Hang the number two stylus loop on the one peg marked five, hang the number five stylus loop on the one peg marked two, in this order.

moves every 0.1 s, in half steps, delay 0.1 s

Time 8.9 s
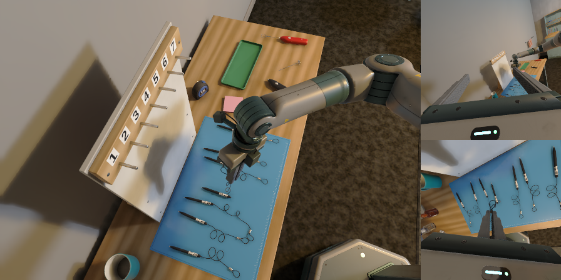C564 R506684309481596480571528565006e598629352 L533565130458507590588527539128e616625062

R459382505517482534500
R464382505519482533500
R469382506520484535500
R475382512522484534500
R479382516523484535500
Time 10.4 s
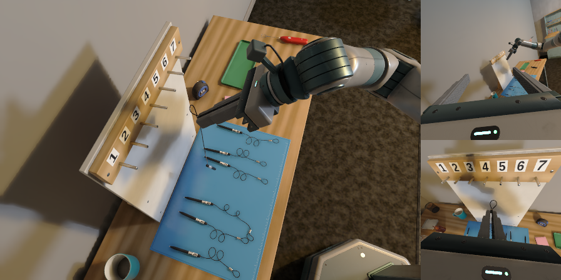C564 R489623324423564506525521595006e602628353 L533565130458507590588527539128e616625062

R485468534535498537500
R485476527534498536500
R488484519529500530500
R491490512522500522500
R496492505
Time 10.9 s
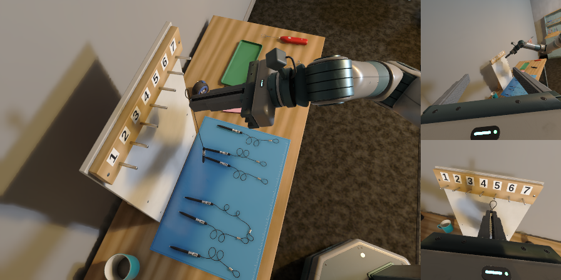C564 R485617331410541516520504598006e609637351 L533565130458507590588527539128e616625062

hold
R502496499502500503500
R502496499501500502500
hold
hold
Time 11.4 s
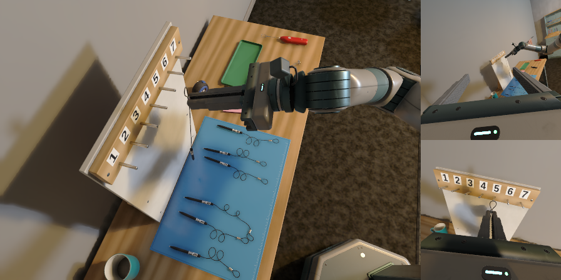C564 R484617332408534519520500598006e611639350 L533565130458507590588527539128e616625062

hold
hold
hold
hold
hold
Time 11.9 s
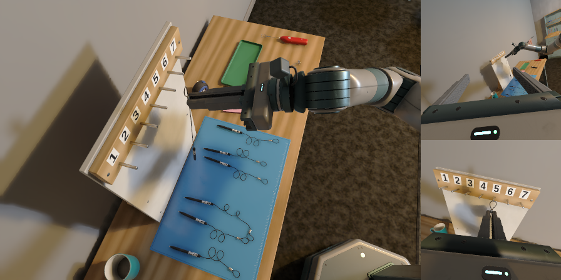C564 R484616332408534519520500598006e611639350 L533565130458507590588527539128e616625062

hold
hold
hold
hold
hold
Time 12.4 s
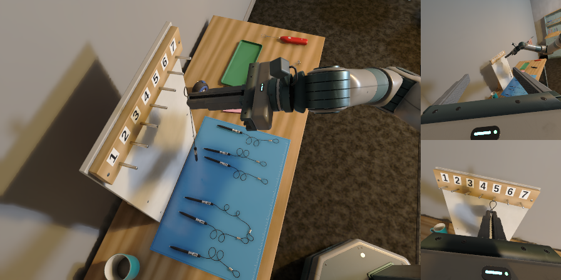C564 R484616332408534519520500598006e611639350 L533565130458507590588527539128e616625062

hold
hold
hold
hold
hold
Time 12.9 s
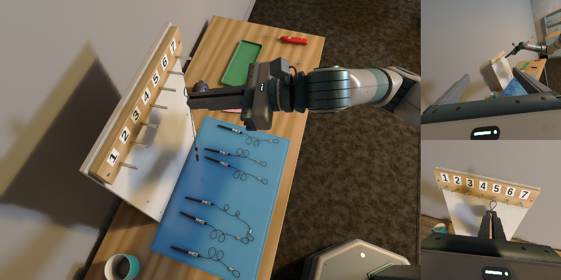C564 R484616332408534519520500598006e611639350 L533565130458507590588527539128e616625062

hold
hold
hold
hold
hold
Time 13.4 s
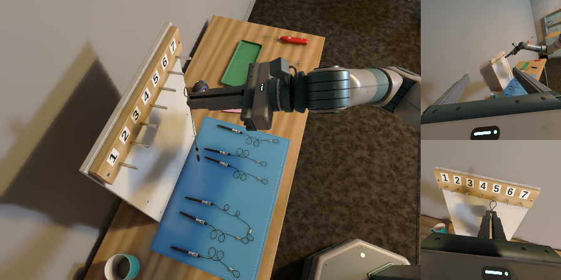C564 R484616332408534519520500598006e611639350 L533565130458507590588527539128e616625062

hold
hold
hold
hold
hold
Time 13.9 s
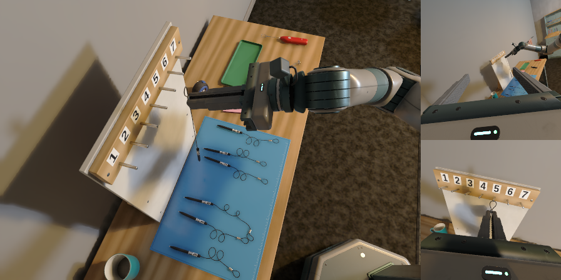C564 R484616332408534519520500598006e611639350 L533565130458507590588527539128e616625062

hold
hold
hold
hold
hold
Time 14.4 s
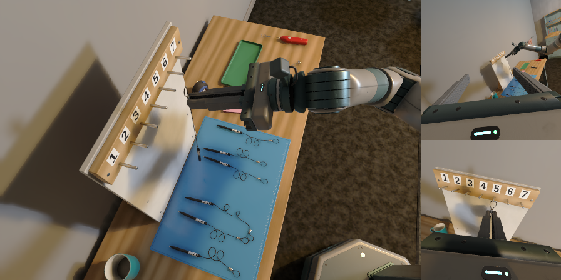C564 R484616332408534519520500598006e611639350 L533565130458507590588527539128e616625062

hold
hold
hold
hold
R500498500
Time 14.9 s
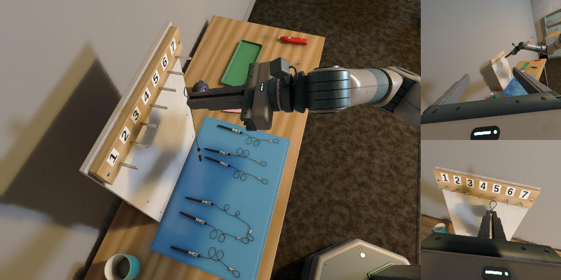C564 R484616332408534519520500598006e611639350 L533565130458507590588527539128e616625062

R496498500
R489500502e491488505
R485500502
R481500504
R481500507
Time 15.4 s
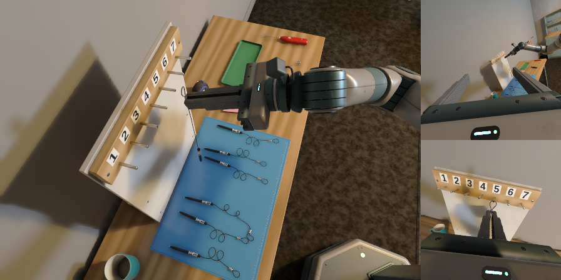C564 R482617332408534519520500598006e610638350 L533565130458507590588527539128e616625062

R481500507
R481500507
R481502507
R481502507
R481500507
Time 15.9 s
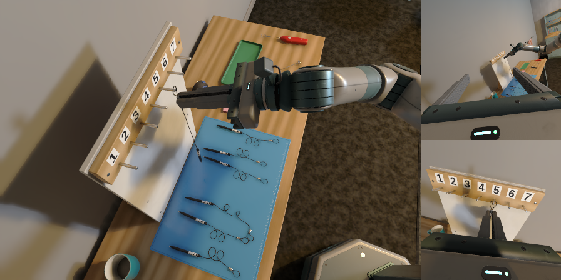C564 R477618333408534519520500598006e607636351 L533565130458507590588527539128e616625062

R482500508
R483504507
R487506505
R492506502
R497506499
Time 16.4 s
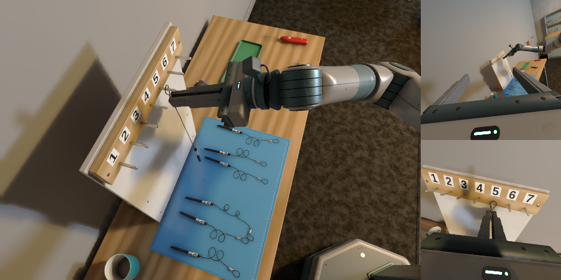C564 R473619335408534519520500598006e605635351 L533565130458507590588527539128e616625062

hold
hold
hold
hold
hold
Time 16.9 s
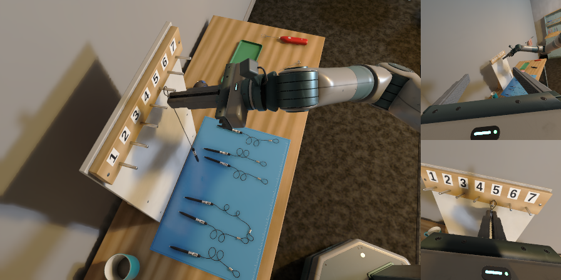C564 R472620335408534519520500598006e605636351 L533565130458507590588527539128e616625062

hold
R503498501500500500514
hold
hold
R503496498
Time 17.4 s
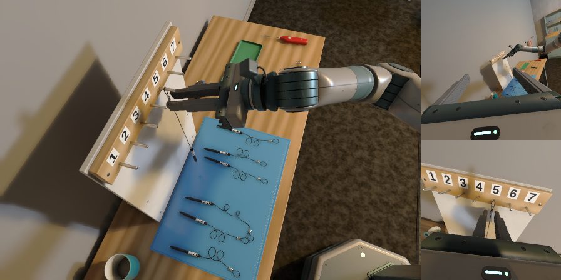C564 R472620335408534519520500598020e605636351 L533565130458507590588527539128e616625062

R503496498
hold
hold
R510496494
R518496492
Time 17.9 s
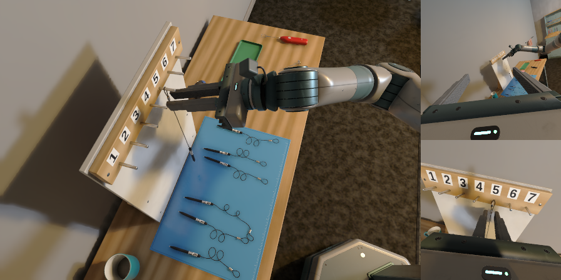C564 R472620335408534519520500598020e605636351 L533565130458507590588527539128e616625062

R534500487503500501500e519508501
R548506484504498500500
R559524487510498497500
R564542491515496494500
R563572501525492488500
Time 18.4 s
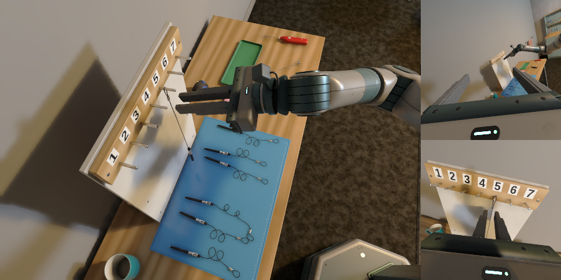C564 R479621333408534519519498598020e610638350 L533565130458507590588527539128e616626062

R558594508532490484500e575516498
R554612510538488478500e573506502
R555618507539490475500e565496504
R556616500539490471500
R557614495537490467500
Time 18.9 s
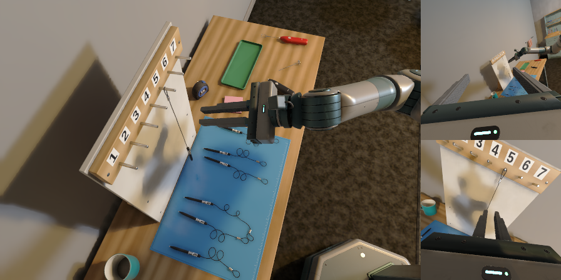C564 R490640334411540521512475596020e624642350 L533565130458507590588527539128e616626062

R555608487536490466500
R552604482535490464500e505470516
R547598477534490462500e486462520
R542592473530490460500e465454523
R538586466529490458500e446454522
